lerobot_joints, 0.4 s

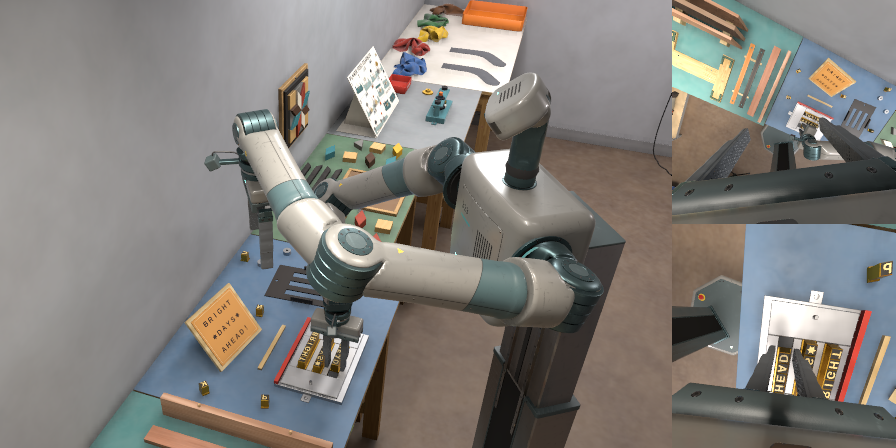R joints 43 45 -86 126 -135 85 -155, 369 -192 41, 0 0 -100, 84 -55 0, 32. L joints 107 1 -80 78 105 -103 81, 569 -103 544, 0 0 -100, 0 -100 0, 128. Torso joints 935. Base. Camera 729 989 1359, -23 -79 -57, -96 26 3
{"right_j1.pos": 42.7, "right_j2.pos": 44.7, "right_j3.pos": -86.3, "right_j4.pos": 125.6, "right_j5.pos": -134.7, "right_j6.pos": 85.3, "right_j7.pos": -155.0, "right_grip.pos": 25, "left_j1.pos": 106.8, "left_j2.pos": 1.0, "left_j3.pos": -79.8, "left_j4.pos": 78.4, "left_j5.pos": 104.6, "left_j6.pos": -103.3, "left_j7.pos": 80.6, "left_grip.pos": 100, "t1.pos": 935.0, "forward.pos": 0.0, "left.pos": 0.0, "turn_left.pos": 0.0}

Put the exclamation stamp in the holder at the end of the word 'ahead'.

{"right_j1.pos": 43.9, "right_j2.pos": 48.4, "right_j3.pos": -84.5, "right_j4.pos": 130.2, "right_j5.pos": -132.2, "right_j6.pos": 86.9, "right_j7.pos": -152.1, "right_grip.pos": 25, "left_j1.pos": 106.8, "left_j2.pos": 1.0, "left_j3.pos": -79.8, "left_j4.pos": 78.4, "left_j5.pos": 104.6, "left_j6.pos": -103.3, "left_j7.pos": 80.6, "left_grip.pos": 100, "t1.pos": 935.1, "forward.pos": 0.1, "left.pos": 0.0, "turn_left.pos": 0.0}
